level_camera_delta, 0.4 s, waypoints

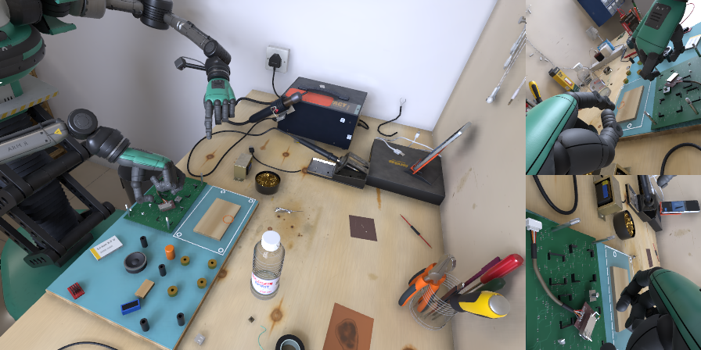R -187 502 496, 26 87 -41, 89 -6 45, 22, tips 16 21 107, 17 73 108, 6 43 74, -10 40 66, -22 39 59. L -96 445 706, 5 94 -35, -12 35 93, 0, tips 32 -78 95, 29 -110 121, 6 -41 64, -10 -37 59, -22 -37 54. Base. Camera 558, 5 64 77, 100 -7 0

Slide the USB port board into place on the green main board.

R501532501501496499499t500500500i500500500m500500500r500500500l500500500 L500500500t500500499i500500500m500500500r500500500l500500501
